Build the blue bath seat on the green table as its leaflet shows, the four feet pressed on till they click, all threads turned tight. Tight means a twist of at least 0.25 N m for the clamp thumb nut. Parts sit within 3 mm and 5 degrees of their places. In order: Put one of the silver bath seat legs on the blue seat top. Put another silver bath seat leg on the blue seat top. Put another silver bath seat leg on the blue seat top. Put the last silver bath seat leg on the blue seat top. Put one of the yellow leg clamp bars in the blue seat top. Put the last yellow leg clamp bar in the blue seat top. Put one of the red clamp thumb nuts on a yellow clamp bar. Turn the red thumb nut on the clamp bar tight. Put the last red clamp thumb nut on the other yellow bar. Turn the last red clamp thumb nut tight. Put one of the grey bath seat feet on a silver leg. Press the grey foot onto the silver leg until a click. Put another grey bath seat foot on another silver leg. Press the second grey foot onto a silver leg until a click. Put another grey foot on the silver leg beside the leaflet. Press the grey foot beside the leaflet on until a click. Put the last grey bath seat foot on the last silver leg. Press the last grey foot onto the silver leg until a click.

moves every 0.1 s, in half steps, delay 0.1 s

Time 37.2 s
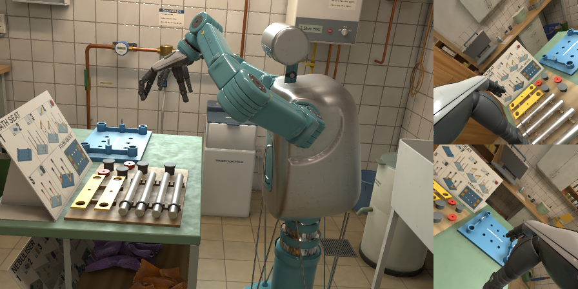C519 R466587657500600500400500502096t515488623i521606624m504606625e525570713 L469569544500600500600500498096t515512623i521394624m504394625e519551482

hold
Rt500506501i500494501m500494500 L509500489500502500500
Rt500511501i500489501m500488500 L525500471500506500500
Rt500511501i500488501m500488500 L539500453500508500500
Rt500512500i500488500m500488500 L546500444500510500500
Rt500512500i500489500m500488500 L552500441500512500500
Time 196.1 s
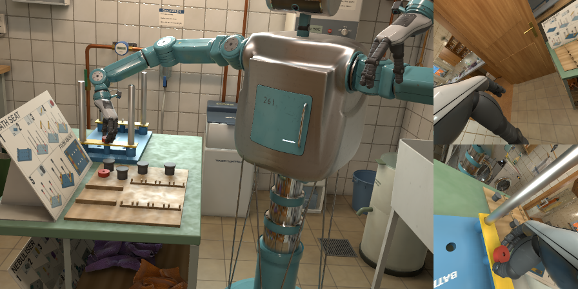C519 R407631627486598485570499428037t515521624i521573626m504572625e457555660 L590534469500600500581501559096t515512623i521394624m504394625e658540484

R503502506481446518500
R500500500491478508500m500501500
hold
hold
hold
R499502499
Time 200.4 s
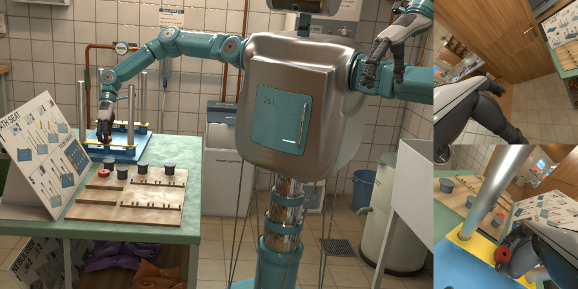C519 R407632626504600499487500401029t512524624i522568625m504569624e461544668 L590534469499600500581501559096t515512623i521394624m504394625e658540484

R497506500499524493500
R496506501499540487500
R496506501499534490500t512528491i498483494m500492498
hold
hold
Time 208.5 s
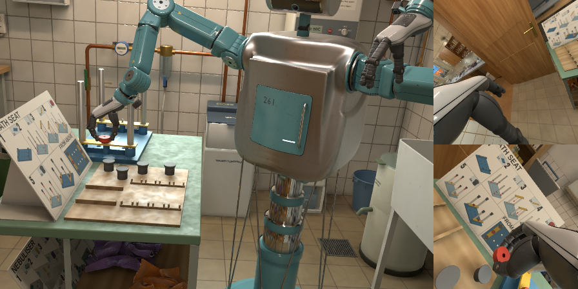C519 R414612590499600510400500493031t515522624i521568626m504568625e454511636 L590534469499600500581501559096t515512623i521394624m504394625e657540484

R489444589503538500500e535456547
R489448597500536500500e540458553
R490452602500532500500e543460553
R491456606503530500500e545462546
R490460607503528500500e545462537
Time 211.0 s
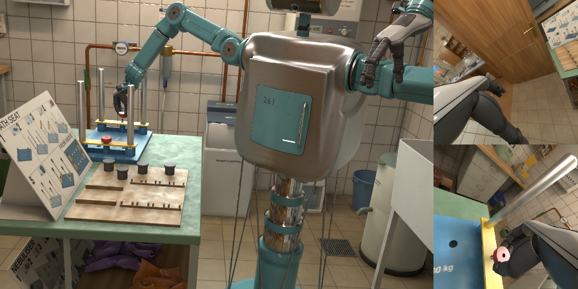C519 R408625694507599507430500572031t515522624i521568626m504568625e467521671 L590534469499600500581501559096t515512623i521394624m504394625e658540484

hold
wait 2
R497506500t500507499m501497499
R494512500
R494514500
R497512500
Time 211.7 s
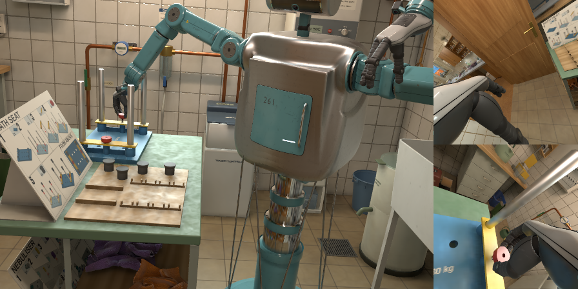C519 R407627693507599507430500572031t515522624i521568626m504568625e467523671 L590534469500600500581501559096t515512623i521394624m504394625e658540484

R500510500
R500510500
R500510500
R500510500
R500506500
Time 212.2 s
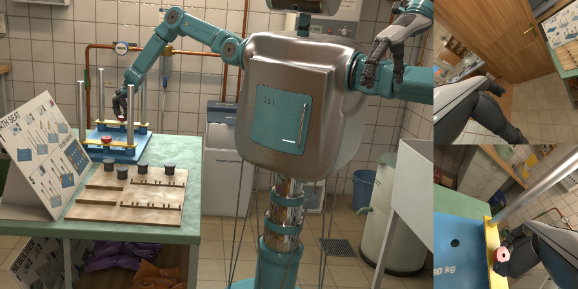C519 R407630693507599507430500572031t515522624i521568626m504568625e466525671 L590534469500600500581501559096t515512623i521394624m504394625e658540484

R500504500
hold
hold
R500502503499540501500t501510498i499495498
R501502501497580503500t501515497i499492498m500496499
R504502502495604510500t502517496i499491498m500495499
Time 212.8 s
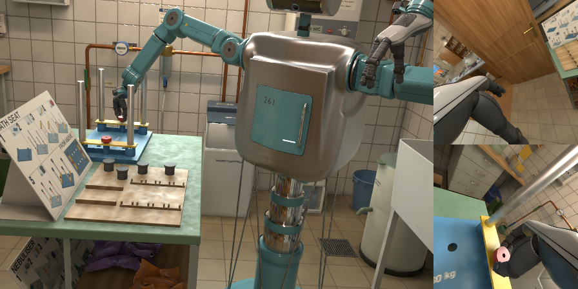C519 R407630694508600504452500588031t514522624i521567625m504568625e465529671 L590534469499600500581501559096t515512623i521394624m504394625e658540484

R506500503496612520500t502517496i499490498m500494499
R508502500500614530500m500494498
R509502498506614536500
R509504495515610543500
R507504490525598545500
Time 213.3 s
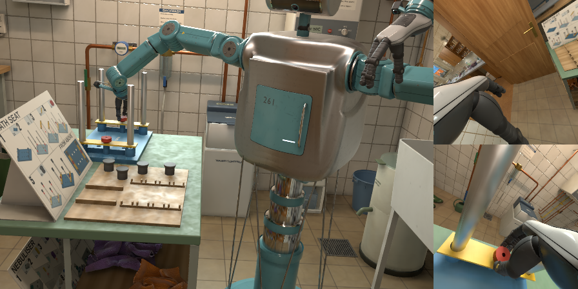C519 R407630694484598510550499587030t515523624i521568626m504568625e461541669 L590534469500600500581501559096t515512623i521394624m504394625e657540484

R506502492520562528500
R502502496508524512500
hold
hold
R499502499497492497500t501512498i500492498m500496500
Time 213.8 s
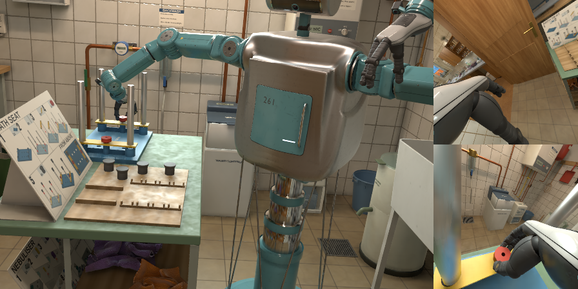C519 R408630694476594525572500569030t515523624i521568626m504568625e460546667 L590534469499600500581501559096t515512623i521394624m504394625e658540484

R497500500493482493500t500504499i500497499m500499500
R496500501485452478500t500499500i500501500m500501500
R493500504479418465500t499499500i500501500
R493500504482400460500t499498500i500501500m500501500
R491500502490394463500t499497500i500501500m500502500
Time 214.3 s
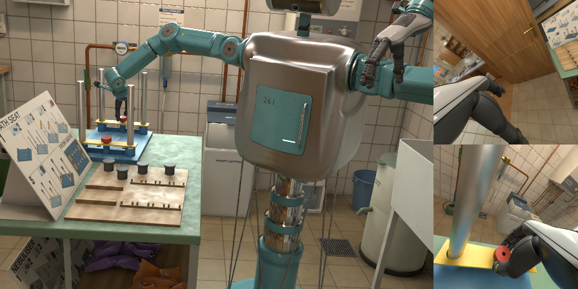C519 R407630694495600502518499598035t516521624i521571626m504571625e462538669 L590534469499600500581501559096t515512623i521394624m504394625e658540484

R493498501498392469500i500501500m500502500
R496498498503390473500t500499500
R499500496510392475500i500503500m500501500
R499500493517392477500i500502499
R499502493527396473500m500501500
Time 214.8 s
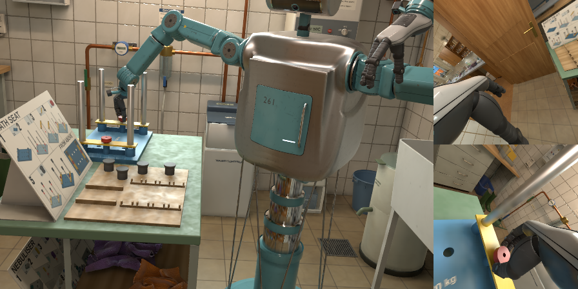C519 R407630693513598513434499575038t515520624i521574626m504573625e464527670 L590534469500600500581501559096t515512623i521394624m504394625e658540484

R500502492537402472500
R503504492539404480500
R506504492534406490500e514494515
R505502493521434497500
R502502496i500499500
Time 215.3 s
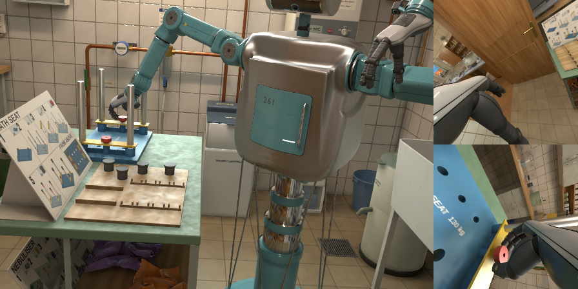C519 R408631693502587550400500504039t515520624i521574625m504573625e466525671 L590534469499600500581501559096t515512623i521394624m504394625e658540484

hold
hold
Rt500501500m500498500
R499500501497504500500t500505500i500496500m500495500
R499500501497508500500m500495500
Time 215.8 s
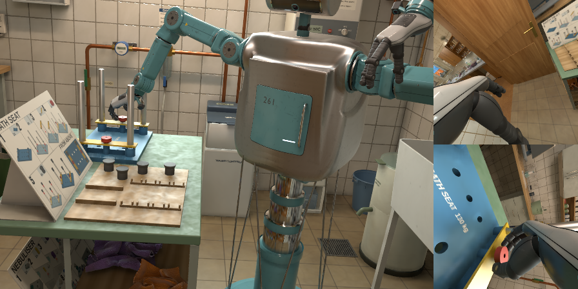C519 R407631693501587549400500503036t515521624i521572625m504571625e466525671 L590534469500600500581501559096t515512623i521394624m504394625e658540484

R499498501496516501500t499500500i500496500m500495500
R496498504484548504500t500501500i500501500m500499500
R493496507473582509500t501507499i500497500m500498499
R495496507463596515500t502514497i500494498m500497498
R500496508458598525500t502518496i500491498m500496498
